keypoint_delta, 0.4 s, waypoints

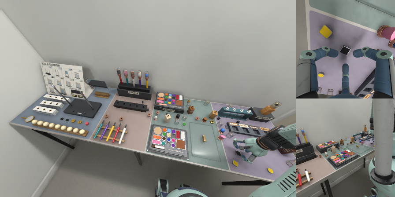R 577 675 156, -1 100 0, 41 0 91, 41, tips 0 -28 133, 25 14 132, -25 14 133. Base. Camera 713, 0 75 66, 100 0 0

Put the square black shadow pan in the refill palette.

R499534500503499504498499496t500501500i500500500m500500500 B500500500
